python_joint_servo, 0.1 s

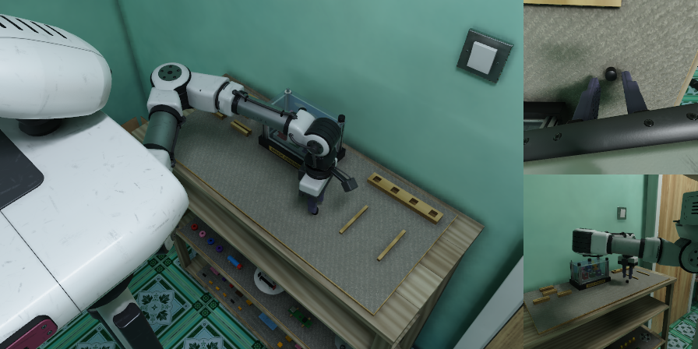R joints -47 96 92 123 -94 -85 0, 631 -98 50, 0 0 -100, -97 -26 0, 30. Torso joints 606. Base. Camera 65 -507 946, 45 48 -75, 70 -72 -4
arm.servo_j([-0.829, 1.669, 1.605, 2.149, -1.639, -1.491, -0.003])
arm.gripper.move(0.030)
torso.move(0.606)
base.move(0.000, 0.000, 0.000)

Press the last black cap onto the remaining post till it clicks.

arm.servo_j([-0.826, 1.644, 1.642, 2.150, -1.598, -1.474, -0.007])
